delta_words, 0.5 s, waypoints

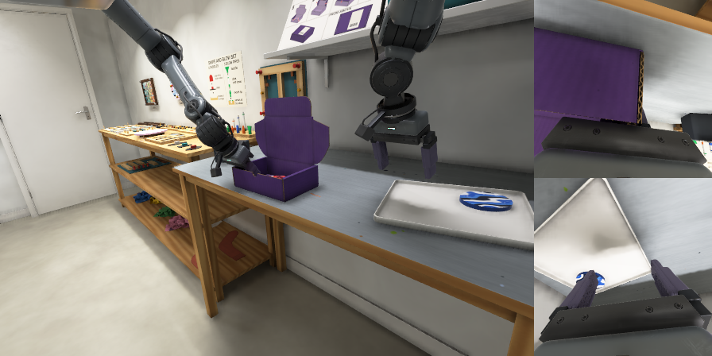R 286 190 580, 28 94 20, -59 0 81, 94. L -68 260 861, 46 77 44, -68 0 73, 14. Base. Camera 1083, -3 31 95, 100 9 0

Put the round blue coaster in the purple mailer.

R right 119 down 4 near 21 cw 3 L down 6 away 1 tipaway 1 tipright 1 close 3 B500500500
